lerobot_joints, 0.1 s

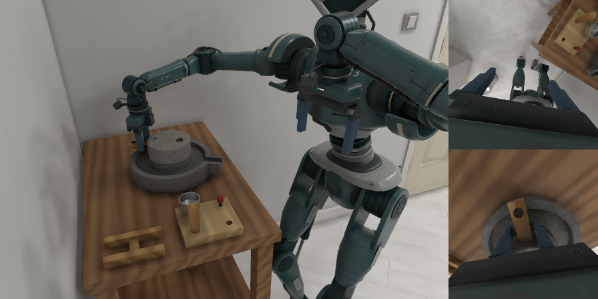R joints 74 68 -77 81 -95 87 59, 475 -463 102, 0 0 -100, -73 -69 0, 43. L joints 108 45 -71 122 -61 108 -96, 316 156 332, 0 0 -100, 0 -100 0, 110. Torso joints 433. Base. Camera 847 567 666, -49 -72 -49, -82 58 -3
{"right_j1.pos": 74.2, "right_j2.pos": 68.2, "right_j3.pos": -77.4, "right_j4.pos": 81.4, "right_j5.pos": -95.4, "right_j6.pos": 87.3, "right_j7.pos": 59.2, "right_grip.pos": 39, "left_j1.pos": 108.0, "left_j2.pos": 44.9, "left_j3.pos": -71.4, "left_j4.pos": 122.0, "left_j5.pos": -61.3, "left_j6.pos": 108.3, "left_j7.pos": -95.9, "left_grip.pos": 100, "t1.pos": 433.4, "forward.pos": 0.0, "left.pos": 0.0, "turn_left.pos": 0.0}

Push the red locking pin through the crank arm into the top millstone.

{"right_j1.pos": 74.8, "right_j2.pos": 68.4, "right_j3.pos": -77.1, "right_j4.pos": 81.8, "right_j5.pos": -95.4, "right_j6.pos": 88.1, "right_j7.pos": 59.3, "right_grip.pos": 39, "left_j1.pos": 107.9, "left_j2.pos": 44.9, "left_j3.pos": -71.4, "left_j4.pos": 122.1, "left_j5.pos": -61.3, "left_j6.pos": 108.3, "left_j7.pos": -96.0, "left_grip.pos": 100, "t1.pos": 433.4, "forward.pos": 0.1, "left.pos": 0.0, "turn_left.pos": 0.0}
